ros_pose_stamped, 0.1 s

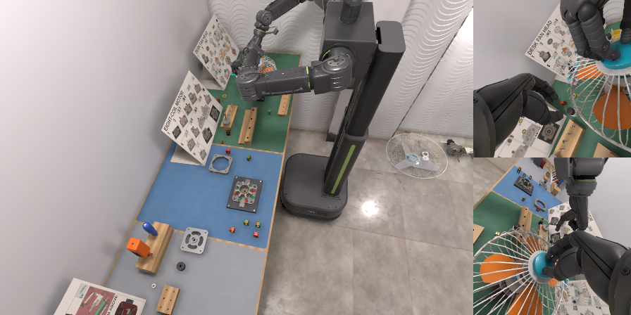R 446 -224 247, 1 0 -100, 43 90 0, 14, tips 12 25 105, 19 51 105, 5 52 105, -8 34 56, -18 33 50. L 510 -111 230, 8 1 -100, -88 46 -7, 22, tips 12 -21 105, 20 -56 106, 6 -56 105, -9 -34 55, -18 -33 50. Base. Camera 174 1001 1127, 21 -53 -82, -97 -23 -9
right_pose: {position: {x: 0.4463, y: -0.2237, z: 0.2470}, orientation: {x: 0.221, y: 0.975, z: 0.000, w: 0.004}}
right_gripper: {position: 0.0136}
right_thumb: {thumb_x: 0.0121, thumb_y: 0.0253, thumb_z: 0.1050}
right_index: {index_x: 0.0194, index_y: 0.0512, index_z: 0.1052}
right_middle: {middle_x: 0.0051, middle_y: 0.0518, middle_z: 0.1050}
right_ring: {ring_x: -0.0085, ring_y: 0.0337, ring_z: 0.0556}
right_little: {little_x: -0.0179, little_y: 0.0326, little_z: 0.0496}
left_pose: {position: {x: 0.5105, y: -0.1111, z: 0.2297}, orientation: {x: -0.518, y: 0.854, z: -0.017, w: 0.037}}
left_gripper: {position: 0.0223}
left_thumb: {thumb_x: 0.0123, thumb_y: -0.0215, thumb_z: 0.1049}
left_index: {index_x: 0.0199, index_y: -0.0564, index_z: 0.1056}
left_middle: {middle_x: 0.0058, middle_y: -0.0563, middle_z: 0.1052}
left_ring: {ring_x: -0.0087, ring_y: -0.0337, ring_z: 0.0551}
left_little: {little_x: -0.0178, little_y: -0.0326, little_z: 0.0496}
base: {forward: 0.0000, left: 0.0000, turn_left: 0.000}

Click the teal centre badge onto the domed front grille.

right_pose: {position: {x: 0.4461, y: -0.2247, z: 0.2363}, orientation: {x: 0.221, y: 0.975, z: -0.002, w: 0.001}}
right_gripper: {position: 0.0133}
right_thumb: {thumb_x: 0.0122, thumb_y: 0.0267, thumb_z: 0.1040}
right_index: {index_x: 0.0197, index_y: 0.0520, index_z: 0.1056}
right_middle: {middle_x: 0.0051, middle_y: 0.0522, middle_z: 0.1052}
right_ring: {ring_x: -0.0088, ring_y: 0.0339, ring_z: 0.0552}
right_little: {little_x: -0.0176, little_y: 0.0325, little_z: 0.0496}
left_pose: {position: {x: 0.5114, y: -0.1117, z: 0.2292}, orientation: {x: -0.518, y: 0.854, z: -0.016, w: 0.037}}
left_thumb: {thumb_x: 0.0124, thumb_y: -0.0214, thumb_z: 0.1049}
left_ring: {ring_x: -0.0087, ring_y: -0.0337, ring_z: 0.0550}
left_little: {little_x: -0.0175, little_y: -0.0325, little_z: 0.0496}
